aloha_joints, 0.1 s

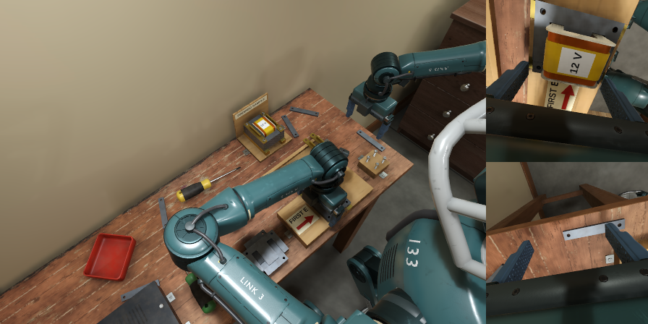R joints 101 63 -110 108 -89 78 -46, 432 -308 39, 0 0 -100, -100 0 0, 104. L joints 93 15 -98 114 -90 82 7, 332 -5 51, 0 0 -100, -100 2 0, 104. Torso joints 291. Base. Camera 143 298 787, 47 -28 -84, -61 -78 -9
[1.621, 0.269, -1.708, 1.982, -1.574, 1.437, 0.123, 0.95, 1.756, 1.101, -1.925, 1.883, -1.552, 1.365, -0.805, 0.95, 0.291, 0.000, 0.000, 0.000]

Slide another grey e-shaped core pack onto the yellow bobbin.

[1.650, 0.311, -1.677, 2.014, -1.535, 1.464, -0.055, 0.95, 1.756, 1.100, -1.925, 1.883, -1.553, 1.366, -0.804, 0.95, 0.291, 0.000, 0.000, 0.000]
